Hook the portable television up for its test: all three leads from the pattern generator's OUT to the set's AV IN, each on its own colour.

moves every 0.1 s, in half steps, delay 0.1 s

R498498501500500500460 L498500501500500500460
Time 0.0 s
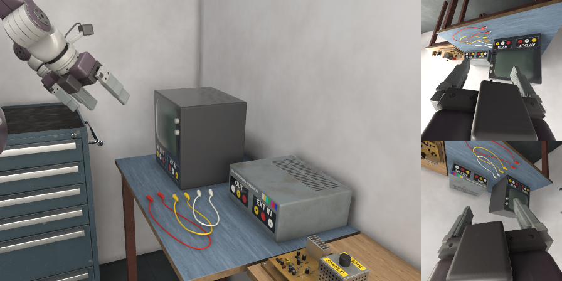C519 R443550461548573548415526545094e373453438 L400570542568573496506499600094e339464529

R494514496492490502460 L485508496505510506460
R486536493478476504460 L465522488512524516460
R481554489464464504472 L444534485519536526471
R479568484453452505500 L427540491524546533500
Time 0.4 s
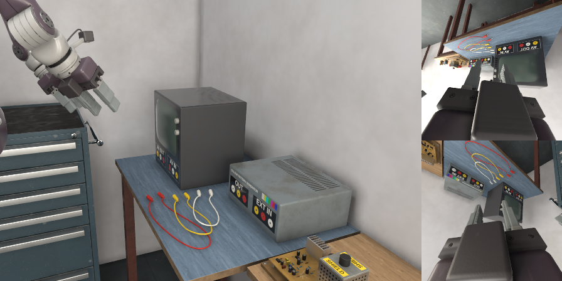C519 R441555460541580545409528531031e376453437 L395574540561579493519494598031e339464529

R482570480451444504500 L416542500528554535500
R490564478452442501500 L417538513532556535500
R497558479454440496500 L421530525535556532500
R502552481457438494500 L426522535538556528500
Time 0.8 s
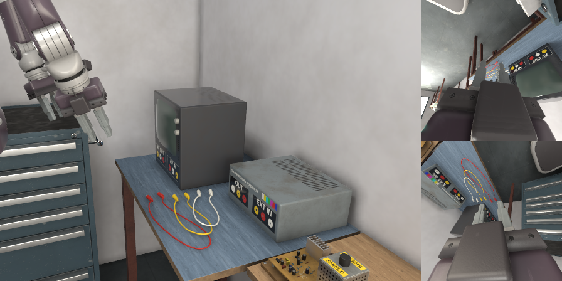C519 R438572455523594524409529472027e392456438 L375583542533594495563482576026e339463531

R509546487460438490500 L435514544540556528500
R516544492462436489500 L445506553541556525500
R522540500465434488500 L460500559541556520500
R527536509470432483500 L472494562542558518500
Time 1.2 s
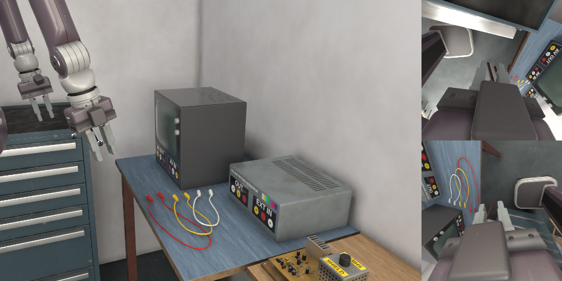C519 R442583453522597507437520425027e403462443 L363585553517598514591479535026e336464529

R527534520473432482500 L485488561543560515500
R526532532476432483500 L497482559543560511500
R523530542481432483500 L511476550540558505500
R518528551488434484500 L523474542537556502500
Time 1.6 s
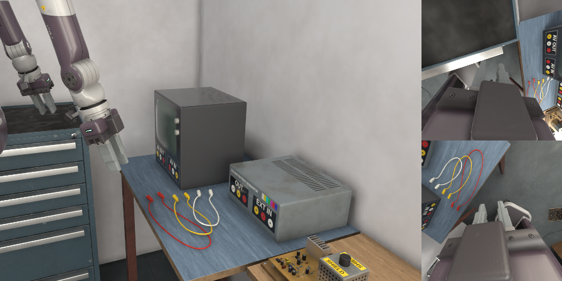C519 R447590458531595504481510402027e406469447 L362582564519592534598483491026e331466526

R512528558490436485500 L532472534536554501500
R506530568491432482500e496542520 L544468523536558496500e504494505
R497532581496428482500e510536526 L554464512535562494500e507492510
R482534593501426484500e517536532 L558462497533564491500
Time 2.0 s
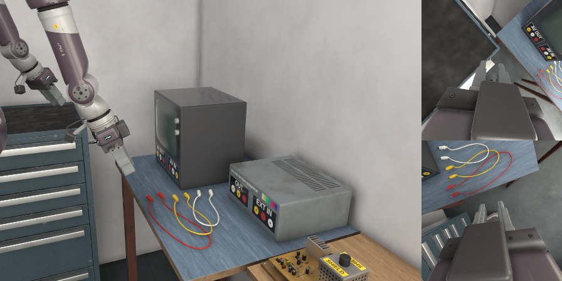C519 R450597472539591515533501406027e405478452 L370575571537581545584491447026e328466524

R469534597506426484500 L556466487528558489500
R452532594509426487500 L541472480520546491500
R437530590511428490500 L527480483512532492500
R424528587514430491500 L513490489
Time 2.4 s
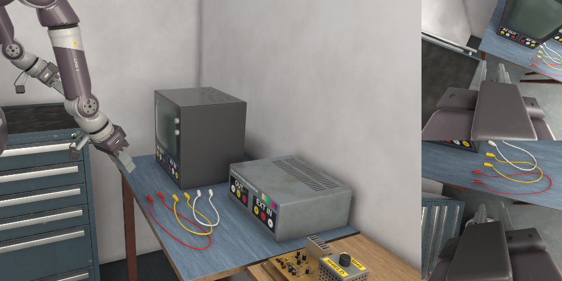C519 R440606495531585542583497444027e409489462 L382568568560569540556500417026e327466524

R415524578517432494500 L503498496502504499500
R406520567519436498500 L500498500
R399518557520440499500
R395514546521442501500
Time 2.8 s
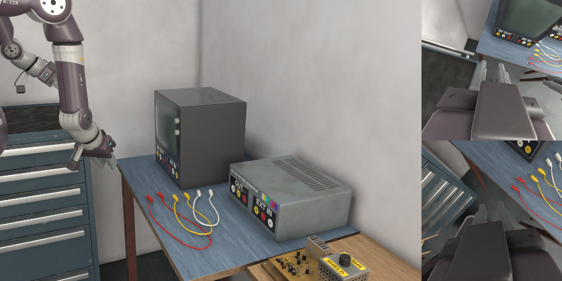C519 R420611511508578562600498490027e410497469 L383568568561568540554500416026e327466524

R403508533520450504500
R423504524516462506500
R446502512511474504500
R475500503505488502500
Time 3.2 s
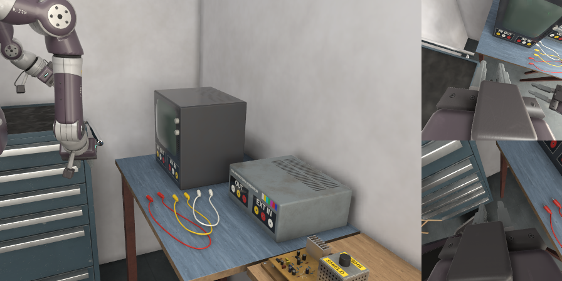C519 R404613516487571569598500519027e410502473 L382568568561568540554500416026e327466524

hold
hold
hold
hold
hold
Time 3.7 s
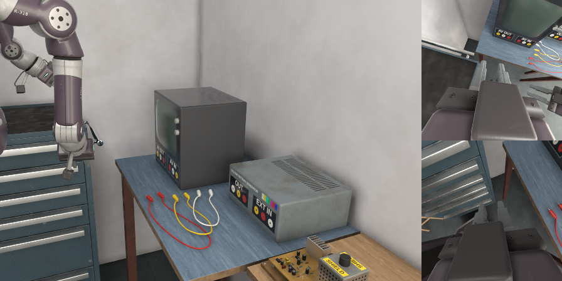C519 R402613517484570570598500522027e410503474 L382568568561568540554500416026e327466524

hold
L497498499
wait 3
B502496503
B506488509
B511479516
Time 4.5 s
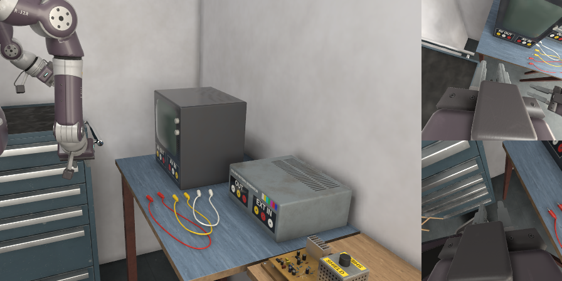C519 R402613517484570570597500522027e410503474 L382568568561568540555500416026e327466524

B516469524
B521461530
B525454535
B528450539
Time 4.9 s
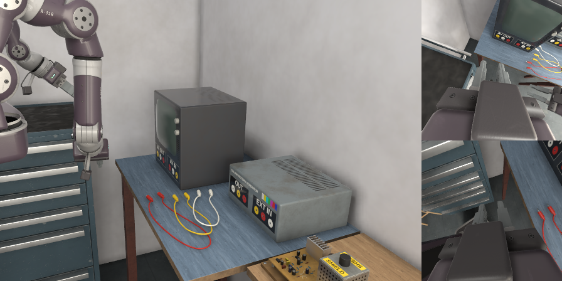C519 R414613515479570569595500530027e423503473 L390568565558568545561500421026e337466517

B530446542
B531444544
B531443544
B531444543
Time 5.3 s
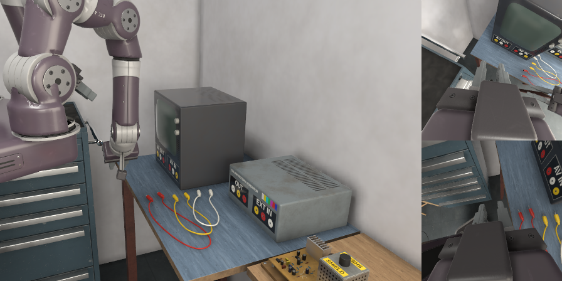C519 R432613516470570565591500542027e446503475 L402568562551568552571500430026e355466508

B529447541
B527451538
B523457533
B519465528
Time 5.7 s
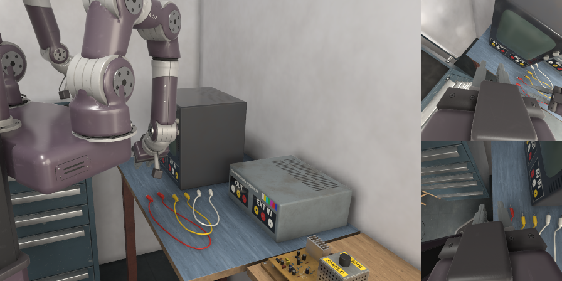C519 R451613518462570561585500553027e469503480 L415568560544569558579500439026e375466501

B514473522
B509482514
B505491506
L495498498
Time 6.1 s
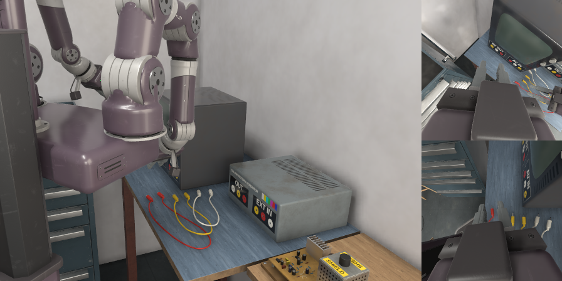C519 R458613520458570558582500558027e481503484 L420568560541569560583500444026e385466498

hold
hold
hold
hold
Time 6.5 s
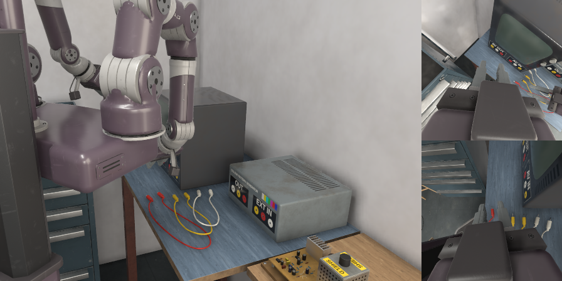C519 R458613520459570558582500558027e482503484 L420568560541568560583500444026e386466498

hold
hold
hold
R499500498 L499500498
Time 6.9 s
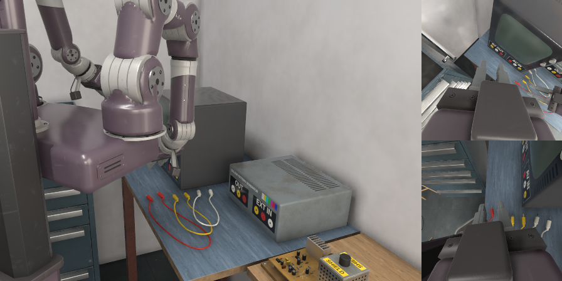C519 R458613520458570559582500558027e482503484 L420568560541568560583500444026e386466498

R499512498e500514500 L499512498e500514500
R499528498e500530500 L499528498e500530500
R500540500e500542500 L499540498e501540502
R500544500e501544502 L499544498e502544504
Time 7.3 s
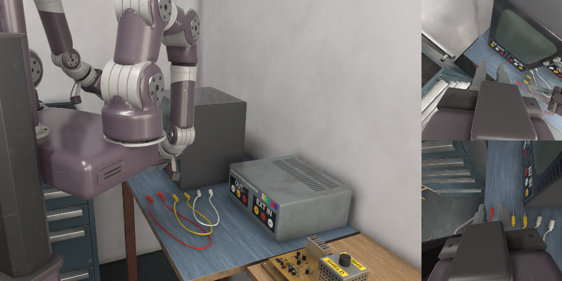C519 R458618520458570559582500558027e482507484 L420573560541568560583500444026e386469498

R499540498e500540500 L499540498e499542498
R499524498e498526496 L499524498e497530493
L501508497
hold
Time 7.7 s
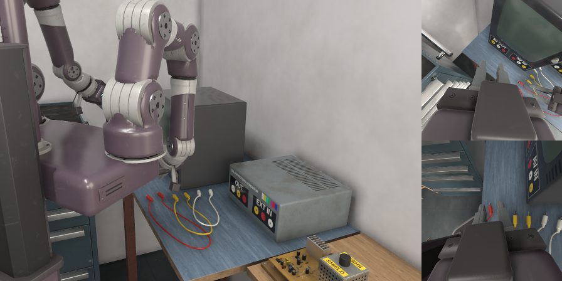C519 R458625520458570559582500558027e482515484 L420580560541569560583500444026e386478498

hold
hold
hold
R491524500
R483550501
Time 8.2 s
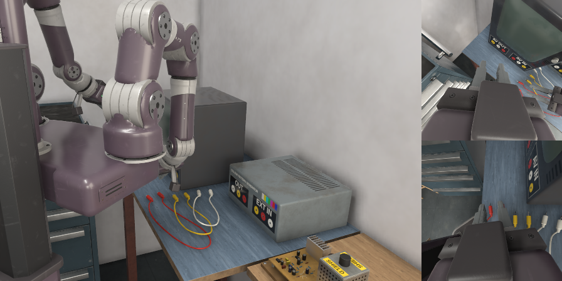C519 R458626520459570559582500558027e481517485 L420580560541568560583500444026e386478498

R482562504
R482560504500502500500
R489548501
R495536498 L499498498
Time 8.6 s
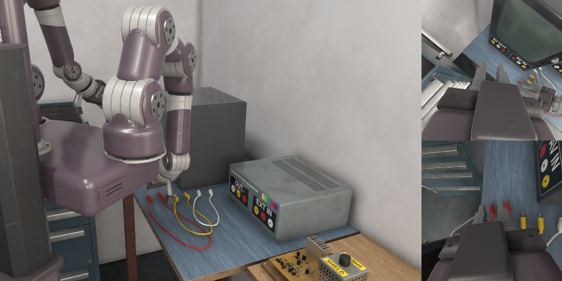C519 R454637521459570559582500558027e479528489 L420580560541568560583500444026e386478498

R498524496
R501516497
hold
R499504498
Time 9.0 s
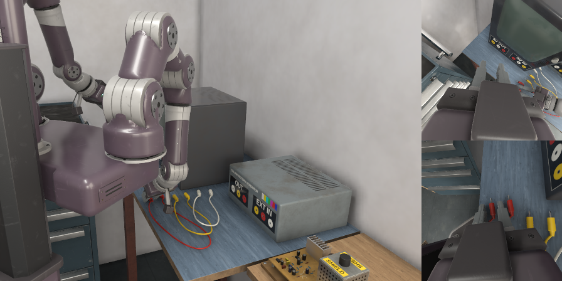C519 R454643521459569559582500557028e479534490 L420580560541568560583500444026e386478498

R499504498500500500473
hold
hold
hold
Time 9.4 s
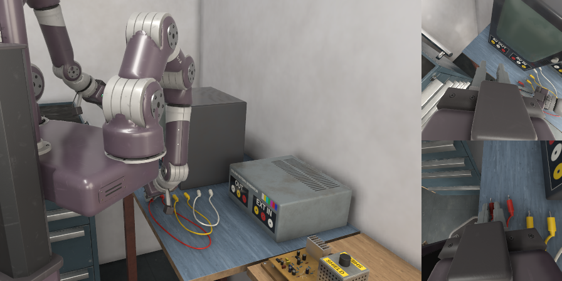C519 R454643521458569559582500557011e479534490 L420580560541568560583500444026e386478498

hold
hold
R502478499499502498500 L524502480500510500500
R505452497499506498500 L549504459500520500500
R518446496500516500500 L567504441500528500500
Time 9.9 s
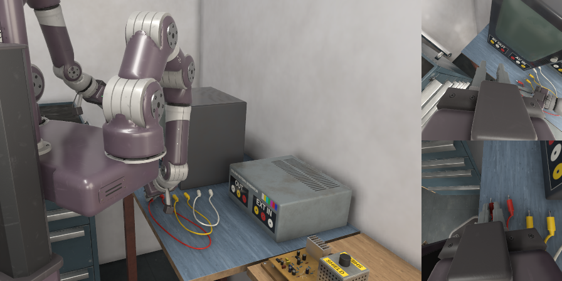C519 R454642521459570559582500557011e479532489 L422580558543569559581500441026e386478498

R531456492500526500500 L581506428498534501500
R541470489500532500500 L587508423498536501500
R546482489500536500500 L587508423500536500500
R547486491500538500500 L589508422500538500500
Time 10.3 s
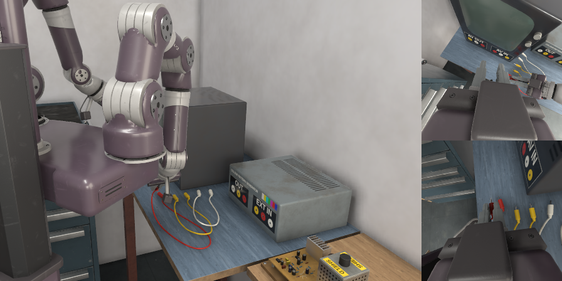C519 R460632520470570565591500542011e479523485 L439582545554569548565501424026e391479496

R546486489500538500500 L589508422498538501500
R546486489502538499500 L589510426497538499500
R548486488502538499500 L592512432497538499500
R547486486500536500500 L596516441498538501500
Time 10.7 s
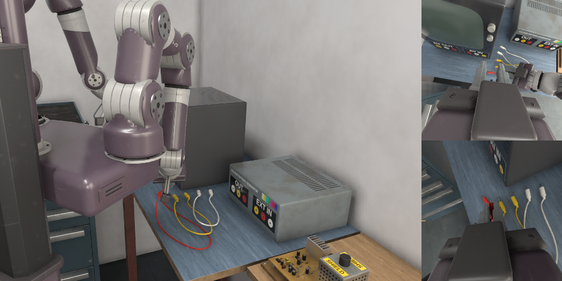C519 R471629518490570571599500514011e479520483 L459584529564570531543501410026e399481495

R547486486500538500500 L600518450498540501500
R545486487500538500500 L602520462497540499500
R545486487500538500500 L603524470499538498500
R547486486500538500500 L601526478500538500500
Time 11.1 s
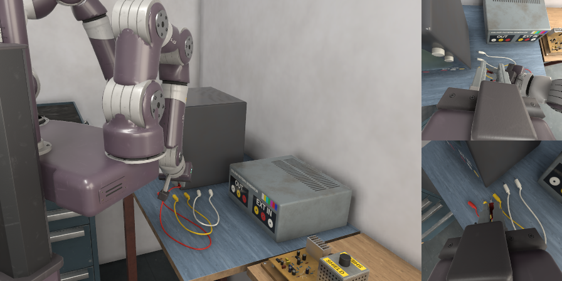C519 R481627514510570571599500486011e478517481 L481588518570571511515500401026e413486498

R546486485500538500500 L601526485500538500500
R544484486500538500500 L602526487499536498500
R543484484500536500500 L602526487499536498500
R543486484499536498500 L600526487499536498500
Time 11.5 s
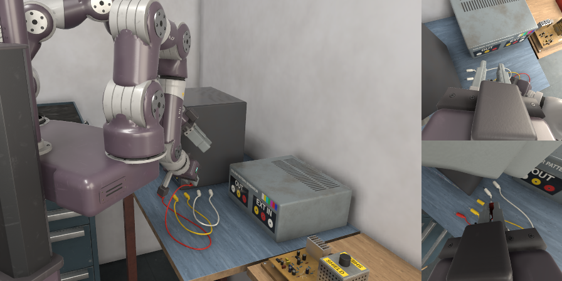C519 R492624511530570565591500458011e476514480 L504595515570571491487500401026e431495504

R545486483499538498500 L600526487500536500500
R543486484500538500500 L600524487500536500500
R543484484502538499500 L599524488499534498500
R542484482500538500500 L584526491499530498500
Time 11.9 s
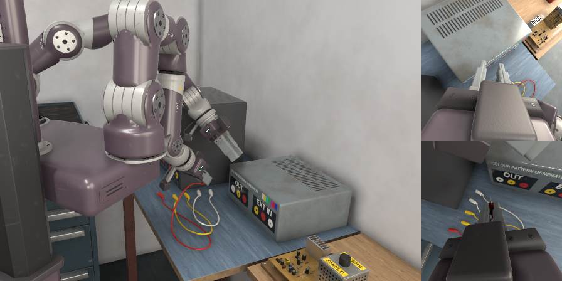C519 R503620507549570552573500432011e475510480 L530602512563572470457499410026e449516510

R542484482500538500500 L565526493502524499500
R540486481499536498500 L539528497502514499500
R536486483499534498500 L517528499
R529488486500528500500 L504518500
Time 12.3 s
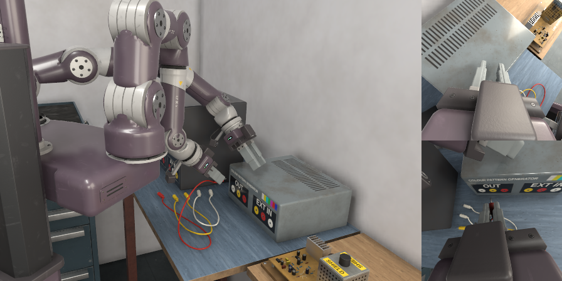C519 R512618504560570539554500416011e476508481 L542608511557573461444499417026e453531511

R520492491500520500500 L500504500501500497500
R509494496
R499496498500504500500
hold
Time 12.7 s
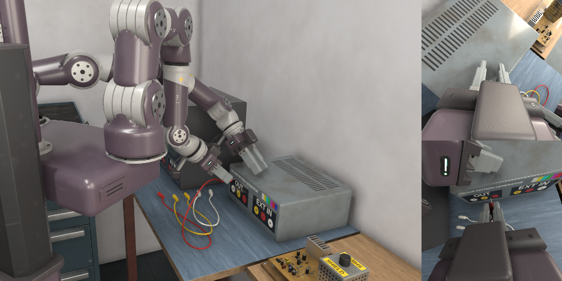C519 R517616502565570529541500409011e477506481 L543610511557572461444500417026e454535511

hold
hold
hold
L496496500
R497496499
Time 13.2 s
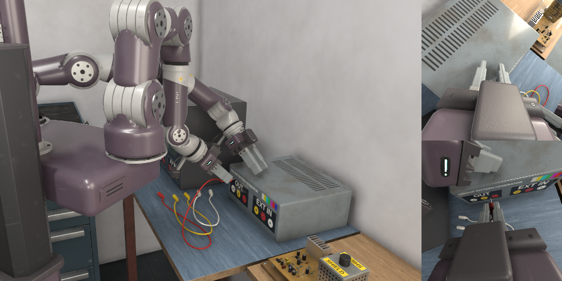C519 R517616502565570528540500408011e477506481 L543610511557572461444500417026e454535511

hold
hold
hold
R502522499 L497502499
R505546497499498498500 L497504499
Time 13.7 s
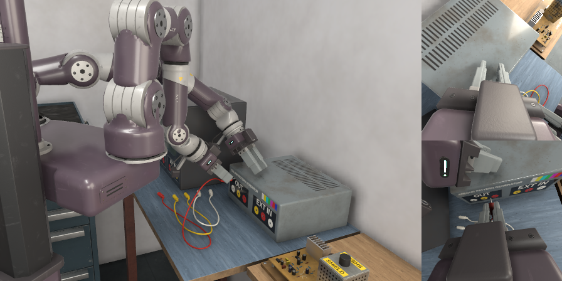C519 R517616502565570529540500408011e477506481 L543610511557572461444500417026e454534511

R508556494 L497506499
R509558496502498499500 L497506499
R509552496502498499500 L497506499
R510540497 L497506499
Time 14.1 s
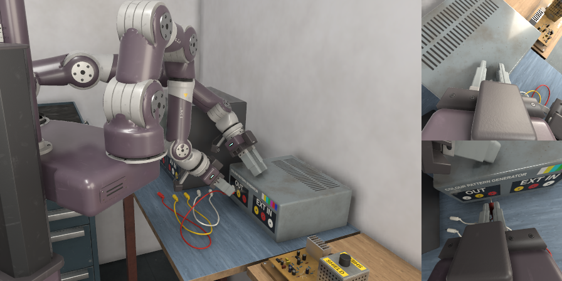C519 R519628501566570529541500409011e481518485 L543612511557572461444500417026e454536511

R514522502500498500500 L497508499
R520508508 L497512499
R520500508 L497516499
R514498507 L497520499
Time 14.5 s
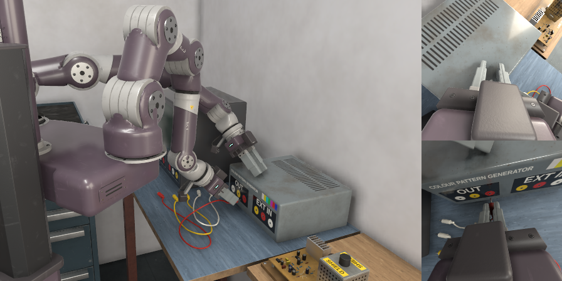C519 R522634502565569530542500409011e485524486 L543612511558572461444501417026e454537511

R512498506 L497524499
R512500506 L497526499
R508500503 L497530499
R505500502 L497534499
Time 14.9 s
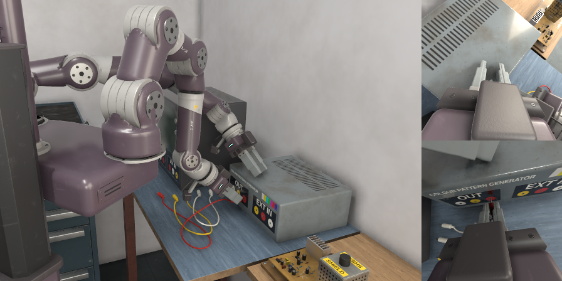C519 R525634503565569530542500409011e487524485 L543612511559571461444501417026e454538511

hold
hold
R511500504 L497538499
R514500507 L496542497
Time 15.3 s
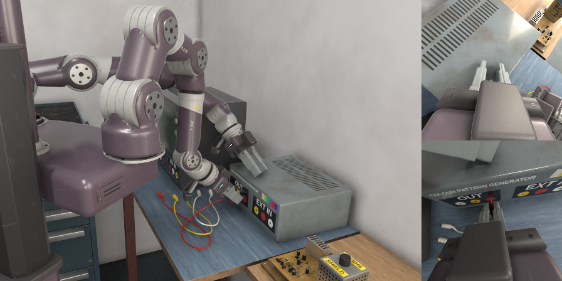C519 R525634503565569530542500409011e487524485 L543612511559570460444501417026e454538511

R517500507501502497500
R520498510
R522498509
R525498510503500496500
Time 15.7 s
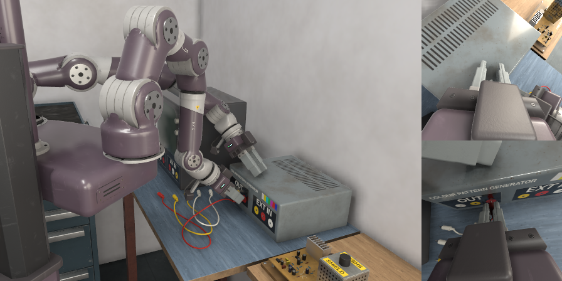C519 R526634503565570530542499409011e488524485 L543612511559570460444501417026e454538511

R528498513
R532498516 L496542497
R532498516504502494500
R532498516
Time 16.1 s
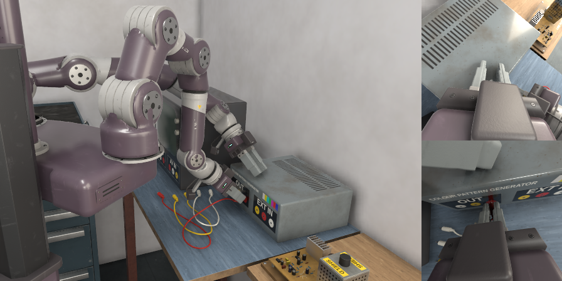C519 R527634504565570530543500410011e490524485 L543612511560570460444501417026e454539511

hold
R523498511
R520498510
hold
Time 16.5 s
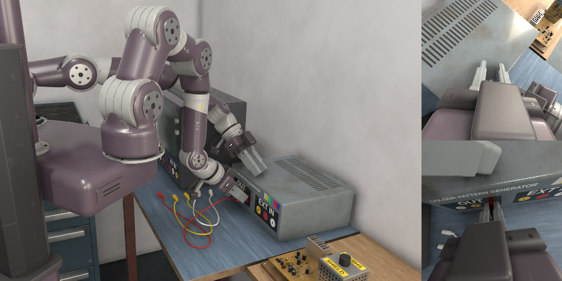C519 R529634505565569531542500409011e490525485 L543612511560570460444501417026e454539511

hold
R523498511
R524498513
R526498512502502495500
R521498512
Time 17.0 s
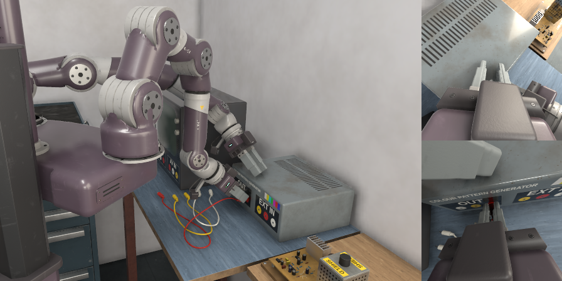C519 R530634505566569530542500409011e491525485 L543612511560570461444501417026e454539511

R516498510
R515498508
R510500506502500499500
R506500504
R500502500500500500500
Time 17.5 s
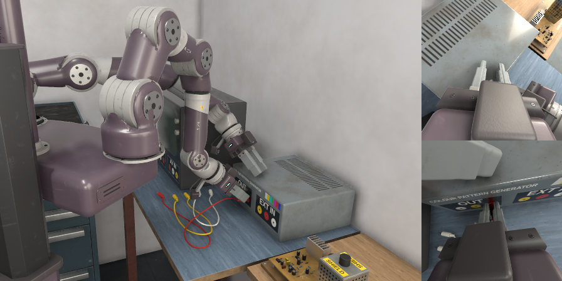C519 R530634505566569530542499409011e491525485 L543612511560570461444501417026e454538511

R496502497
R496502497499500503500
hold
hold
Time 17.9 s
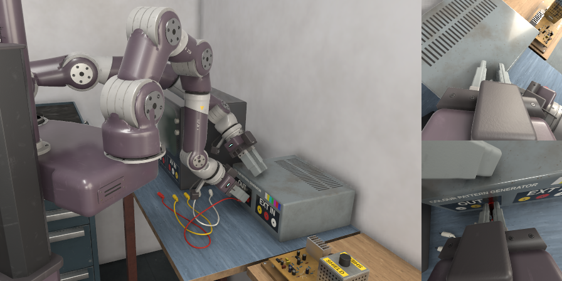C519 R530634505566569530542500409011e490525485 L543612511559570461444501417026e454538511

R503502501500500500500
hold
hold
hold
R503502501498500501516
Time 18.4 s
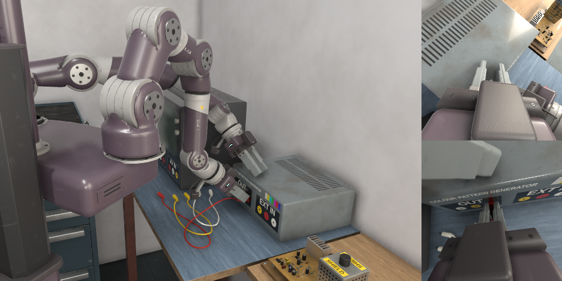C519 R530634505566569530542500409011e490525485 L543612511559570461444501417026e454538511

hold
hold
hold
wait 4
R505502502501500502500
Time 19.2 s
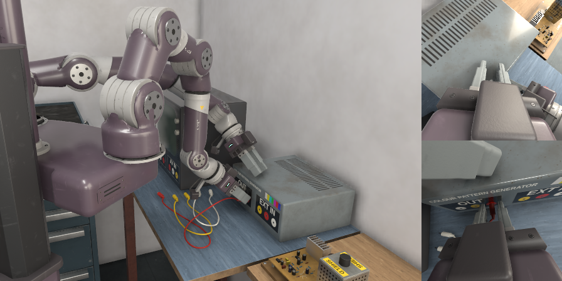C519 R530634505566569530542499409027e490525485 L543612511559570461444501417026e454538511

R508504503
hold
hold
R504498503 L495538494
